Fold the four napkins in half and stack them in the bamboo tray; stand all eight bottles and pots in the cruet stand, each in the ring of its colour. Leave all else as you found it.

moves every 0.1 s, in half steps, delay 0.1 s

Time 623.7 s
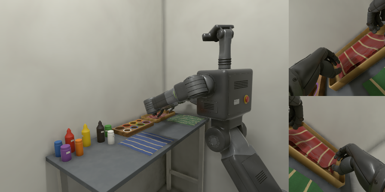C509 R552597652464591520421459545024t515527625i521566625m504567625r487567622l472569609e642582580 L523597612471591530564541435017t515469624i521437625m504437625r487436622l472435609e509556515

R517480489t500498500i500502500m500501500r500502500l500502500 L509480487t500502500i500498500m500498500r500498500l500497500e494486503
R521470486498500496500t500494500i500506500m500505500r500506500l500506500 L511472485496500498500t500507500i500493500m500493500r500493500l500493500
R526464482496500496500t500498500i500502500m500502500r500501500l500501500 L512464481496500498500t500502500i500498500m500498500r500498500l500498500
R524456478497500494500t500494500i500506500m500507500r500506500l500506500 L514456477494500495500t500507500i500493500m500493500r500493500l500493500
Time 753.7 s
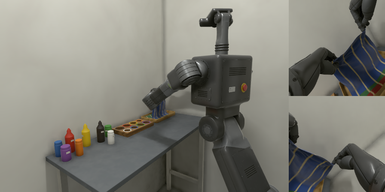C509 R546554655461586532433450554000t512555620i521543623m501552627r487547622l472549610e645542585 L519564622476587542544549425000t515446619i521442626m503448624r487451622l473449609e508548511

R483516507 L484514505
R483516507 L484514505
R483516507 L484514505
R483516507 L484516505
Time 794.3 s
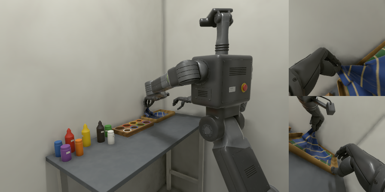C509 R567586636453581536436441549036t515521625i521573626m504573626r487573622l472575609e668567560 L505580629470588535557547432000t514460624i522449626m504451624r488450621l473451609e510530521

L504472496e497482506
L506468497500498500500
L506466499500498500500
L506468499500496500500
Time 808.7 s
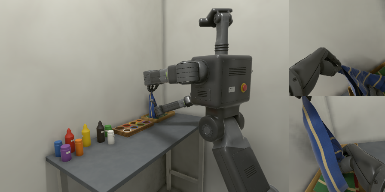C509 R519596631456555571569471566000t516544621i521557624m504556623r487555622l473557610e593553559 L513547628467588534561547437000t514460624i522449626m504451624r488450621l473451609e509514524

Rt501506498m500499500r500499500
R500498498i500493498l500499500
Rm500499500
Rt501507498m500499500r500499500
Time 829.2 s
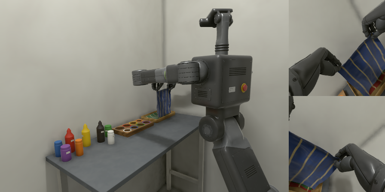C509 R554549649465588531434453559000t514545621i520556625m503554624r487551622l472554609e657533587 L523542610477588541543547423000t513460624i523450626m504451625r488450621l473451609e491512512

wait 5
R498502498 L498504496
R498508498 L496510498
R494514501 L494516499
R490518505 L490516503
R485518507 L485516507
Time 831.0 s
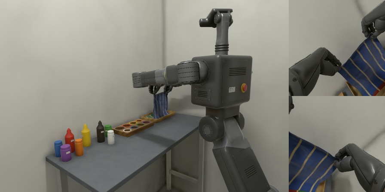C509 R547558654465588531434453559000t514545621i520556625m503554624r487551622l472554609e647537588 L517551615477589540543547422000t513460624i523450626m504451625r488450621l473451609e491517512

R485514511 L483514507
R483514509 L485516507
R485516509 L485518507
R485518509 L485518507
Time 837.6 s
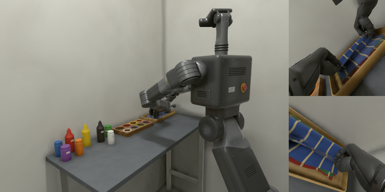C509 R545602656503600497426504567000t515546621i521557625m504554624r487551622l472554609e599528579 L517598615474585546541553425000t513460624i522450626m504450625r488449620l473451609e502544509

R509496493496500496500t500489503i500503500m500505501r500508500l501506500e525510508 L506494497494500497500t502505500i499492500m500491500r499491501l500488500
R509496491496500496500t500488503m500505501r500507500l500507500e525510510 L504494496492500495500t503502501i500496500m500496500r500497501l501495500
R507496489496500498500t500489502i500506501m500506501r500507500l500507500 L502494496490500495500t503508500i499490499m500491500r500493500l500493500
R505494488496500496500t500495500i500503500m500503500r500503500l500504500e506498501 L502490496490500495500t501503500i500496499m500497500r500498500l500497500
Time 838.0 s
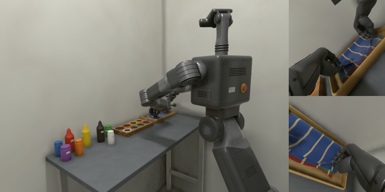C509 R547602656506600495426508567014t515532624i521561625m504561625r487561622l472563609e604530581 L518598615477588541543547423008t516464624i521441625m504442625r488442621l473441609e502542510

R507494489t500494500i500505500m500505500r500505500l500506500e504502504 L502488496490500495500t500507500i500493500m500492500r500493500l500491500
R505494488498500498500t500498500i500502500m500502500r500502500l500502500e512506505 L502488496490500495500t499503500i500498500m500497500r500497500l500496500
R507494491t500495500i500506500m500506500r500506500l500506500e523510510 L505486494492500495500t499508500i500493500m500493500r500492500l500492500
R509496491498500498500t500498500i500503500m500503500r500503500l500503500e519506508 L509486491494500495500t500503500i500498500m500498500r500497500l500498500
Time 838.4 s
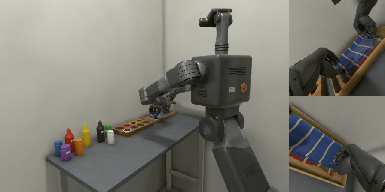C509 R548602655508599493426510566023t515528624i521566625m504566625r487566622l472568609e607531582 L519596614480591536544541420020t515471624i521436625m504435625r487435621l473433609e501540511

R507496491t500494500i500506500m500506500r500506500l500506500e520502506 L513480489496500498500t500507500i500493500m500493500r500493500l500493500
R505494490t500497500i500502500m500502500r500502500l500502500e522504506 L513476487496500498500t500503500i500497500m500497500r500498500l500497500
R507494491t500493500i500506500m500506500r500506500l500506500e524506506 L517468485496500498500t500507500i500493500m500493500r500494500l500493500
R507496491t500497500i500502500m500502500r500502500l500502500 L522462482496500498500t500503500i500498500m500498500r500498500l500498500
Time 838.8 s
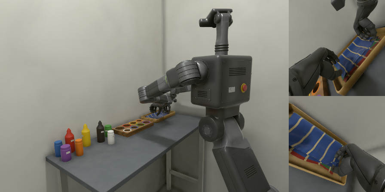C509 R549602654508599493426511566031t515524624i521570625m504570625r487570622l472572609e612532584 L522592612481592534545539419030t515475624i521431625m504431625r487431622l473428609e499538511

R507496491t500495500i500506500m500505500r500506500l500505500 L526456478496500498500t500506500i500494500m500494500r500494500l500494500
L526456476494500497500t500503500i500498500m500498500r500497500l500497500
Rt500497500i500503500l500503500 L526454478494500497500t500506500i500494500m500494500r500494500l500494500
R501496494 L526456478t500503500i500498500m500498500r500497500l500498500
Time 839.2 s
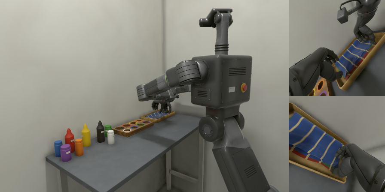C509 R549602653508599493426511566041t515519624i521575625m504575625r487576622l472577609e614533584 L527584609483594531545535418040t515481624i521426625m504426625r487425622l472423610e498534511

L522464482498500498500t500505500i500495500m500495500r500495500l500495500
L515474485
L509484491
hold
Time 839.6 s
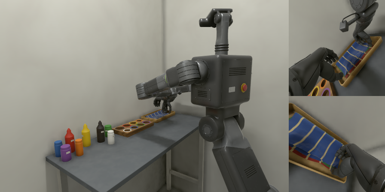C509 R549602653508599493426511566042t515519624i521575625m504575625r487576622l472577609e615533584 L530579606483594530545534418049t515485624i521421625m504421625r487420622l472418610e497533511

hold
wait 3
R501496494
hold
hold
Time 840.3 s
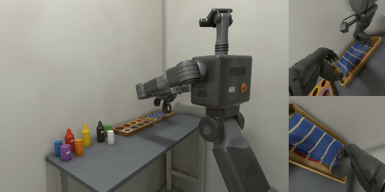C509 R549602653508599493426511566042t515518624i521575625m504575625r487576622l472577609e615533585 L530579606483594530546534418050t515485624i521421625m504421625r487420622l472418610e497533511

hold
R502488496
R502478496t500498500i500502500m500502500r500501500l500502500
R502462496504500504500
R503454494507500509500t500497500i500502500m500503500r500502500l500503500
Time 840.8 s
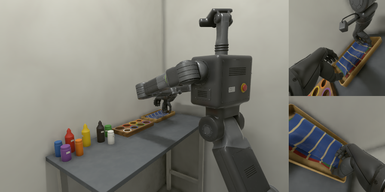C509 R549598653507599493426510566044t515517624i521577625m504576625r487577622l472579609e618533586 L530579606484594530546534418050t515485624i521421625m504421625r487420622l472418610e497533511

R505450492513500511500i500502500r500503500
R507452489515500515500t500497500i500502500m500502500l500502500
R512456481515500517500t500497500i500503500m500503500r500503500l500503500
R517458471515500517500
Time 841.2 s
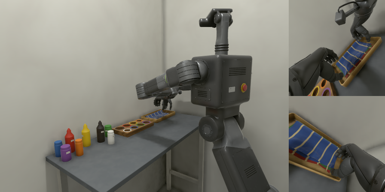C509 R550591652500600501426499567049t515515624i521579625m504579625r487580622l472581609e633533589 L530579606484594530545534418050t515485624i521421625m504421625r487420622l472418610e497533511

R519460466516500519500t500497500i500504500m500504500r500503500l500504500
R519464462516500519500i500502500m500502500l500502500
R519466462517500517500t501496500i500504500m500503500r500504500l500503500
R519468462515500515500t501498500i500502500r501502500e563504491
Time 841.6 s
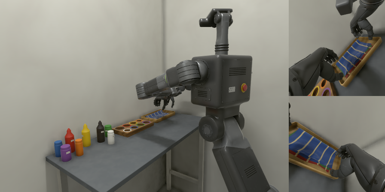C509 R554584646487598512427482566056t514512624i521582625m504582625r487583622l472585609e649535588 L530579606483594530545534418050t515485624i521421625m504421625r487420622l472418610e497533511

R521472462513500515500t500496500i500504500m500504500r501504500l501503500
R523474462513500515500t500498500i500502500m500502500r500502500l501501500
R521476464513500513500t500497500i500503500m500503500r500503500l500502500
R519478468511500511500
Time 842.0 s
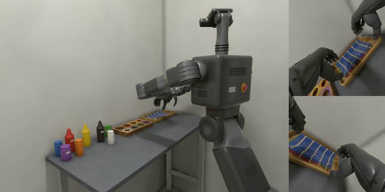C509 R558578640477595521430469564063t515508624i521586625m504586625r488586622l473588609e661537585 L530579606484594530546534418050t515485624i521421625m504421625r487420622l472418610e497533511

R514486473507498509500t500498500i500502500m500502500r500502500l500502499
R512490481505498506500t500498500
R507494489504500504500
Rl500499501
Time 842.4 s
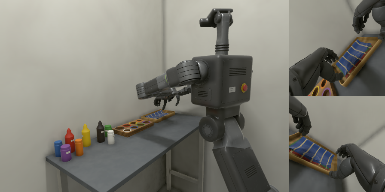C509 R561576636471592526431461562067t515506624i521588625m504588625r488588622l473590608e666538583 L530579606483594530545534418050t515485624i521421625m504421625r487420622l472418610e497533511

hold
Rl500499500
Rl500501500
L500498496
Rl500501500
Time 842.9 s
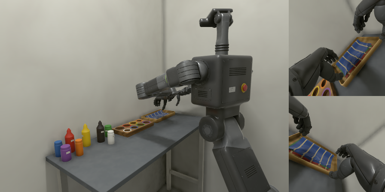C509 R560576636471592526432461562067t515505624i521588625m504588625r488588622l472591609e666538583 L530579606483594530545534418050t515485624i521421625m504421625r487420622l472418610e497533511

R498498498
hold
R498500498
R498498498
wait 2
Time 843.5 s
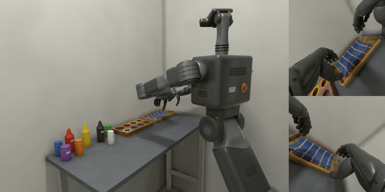C509 R560576636471592526432461562067t515505624i521588625m504588625r488588622l472590609e666538583 L530579606483594530546534418050t515485624i521421625m504421625r487420622l472418610e497533511

Lt500501500i500498500
Lt500507501i500492502m500496501r500506498l500502500
Lt500516501i501486502m501487501r501523488l502517497
Lt501521500i502479500m502479501r502538465l506537483
Lt501519498i502482497m502478499r502530454l506539462
Lr501514460l503523458
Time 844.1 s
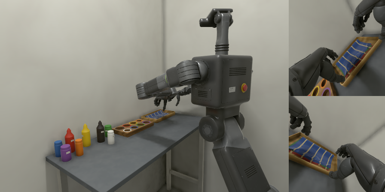C509 R560576636471592526432461562067t515505624i521588625m504588625r488588622l472590609e666538583 L530579606483594530546534418087t515504625i523402626m505404627r489454597l477448600e497533511

Ll500506471
Lr501500493l500499487
Lr501500498
L495492490498498500500i500501500m500501500e496488502
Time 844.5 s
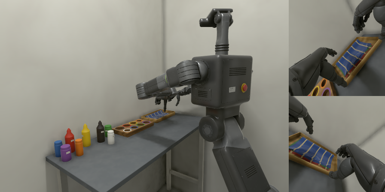C509 R560576636471592526432461562067t515505624i521588625m504588625r488588622l472590609e666538583 L530579606483594530546534418096t515512623i523394624m506394625r490460567l478461562e497533511

R500498496 L488484475498494500500r500500499l501500498
R499500492500498502500t500501500i500499500 L476470454496492498500t500499500i500503501
R497500488502496502500 L464460431494488495500t500498500m500502500
R497500486502496502500m500499500r500499500l500499500 L455454420492486495500t500498500i500503501m500503500
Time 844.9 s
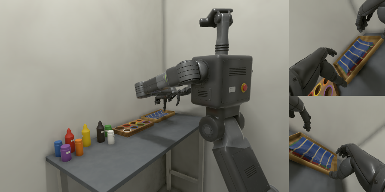C509 R560576635470592526431460561067t515506624i521587625m504588625r488588622l472590609e666539583 L527574598483595527550532419096t515511623i523397625m506395625r490460566l479461560e492530508

R497500486502496502500 L453458414490486495500t500498501i500501501e450476455
R497502486502496504500t500501500i500499500 L451464413490484495500t500496501i500502500m500501500e450476452
R497502486504496504500r500499500 L449470415491484493500t500497501m500502500e451478446
R495500484504494504500t500503500i500498500m500499500r500498500l500499500 L447476415493482493500i500501500m500501500
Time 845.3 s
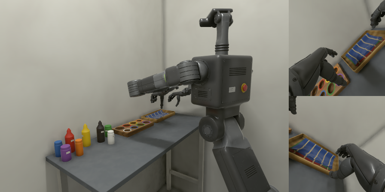C509 R559577633468591526431458559065t515506624i521587625m504587625r488588622l472589609e667540582 L519568584484596521558526423094t515507624i523399626m506397625r490460566l479461559e482526498

R496500482503494506500t500508500i500496500m500498500 L443478413492482495500t500494501i500502501m500504500r500500499
R494500479503492506500t500502500i500498500m500499500r500498500l500498500 L441482413494482495500t500498500i500503500m500503500r499500500
R494502477503492506500m500498500 L439484412494482495500i500501500m500501500e460486428
R494502475503492506500t500499500m500498500r500498500l500499500 L439486412495480494500t500495500i500503500m500503500r500500499l500500499e464484427
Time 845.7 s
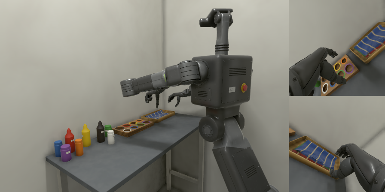C509 R558577630463589527430454555059t515511624i521584625m504586625r488585622l472587609e669541581 L508564568486598516567521429087t515503625i523402626m506401625r490460566l479461559e474524485

R494502475503492506500l500499500 L441486415494480495500t500497500i501503500m500505500r500500501l500500501e467486423
R494500475503492508500t500502500i500498500r500498500l500499500 L439488414494480495500t500496500i501504500m500505500l500500501e471486419
R494502473503492508500t500506500i500496500m500499500l500499500 L439490416494482495500i500503499m500504500r500500501e475484416
R494504473503494506500t500502500i500499500r500498500l500498500 L437492416494482495500t499497499i500503499m500504500e478482410
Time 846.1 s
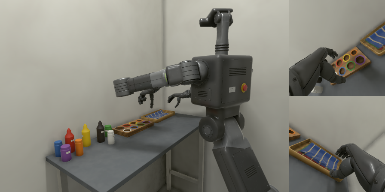C509 R557578626458587526429450550057t515511624i521583625m504584625r488584622l472586609e670543579 L497562551487599510577516438079t516500625i524406626m506406625r490460566l478461560e468521469

R494502473503494506500t500506500i500497500m500497500r500499500 L437494416495482494500t500499500i499500500m500502500l500500499e484480408
R492504475503492506500t500501500i500499500m500499500r500498500l500498500 L437496418494482495500t500493500i500503501m500505500r500500498l501500498
R494504475505490506500t500499500m500498500 L435496418496480496500t500499500i500503500m500501500r500500499l501500500
R494504475505492508500t500498500i500499500m500498500r500498500l500499500 L435496418498480496500t500494500i500505500m500502500l500500499
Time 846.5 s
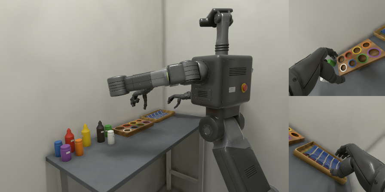C509 R555579621453584526429446545051t515516624i521580625m504582625r488582622l472583609e671546577 L484562535490599506584512447071t515495625i523409626m506410625r490460565l479461559e466518451

R494504473505492508500t500499500l500499500 L435498418498480496500t500499500i500500499m500502500r500500501l500500501
R494506473503492508500t500501500m500499500r500498500l500498500 L437498418498482496500t500501500i500501500m501500500
R496504476503492506500t500506500i500497500m500499500 L435498420498482498500t500496500i500504500m500503500r500499500l501500500
R496506476503490508500t500502500i500498500m500498500r500498500l500498500 L433498418498480496500t500499500i500503500m500502500
